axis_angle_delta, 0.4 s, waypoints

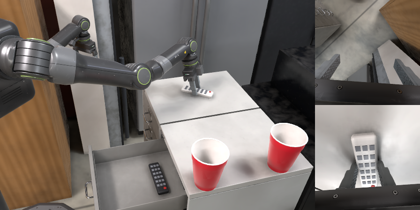R 670 -495 956, 3 -27 -96, 99 12 0, 39. L 623 94 952, 0 0 -100, 0 100 0, 110. Camera -374 -898 1684, 70 40 -59, 50 -86 0

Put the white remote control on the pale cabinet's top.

right position: 0.0 0.0 -0.2; rotation: 0.14 0.80 0.59 0.1; gripper: 5.6
left position: 0.0 0.0 0.0; rotation: -0.63 -0.78 -0.03 0.1
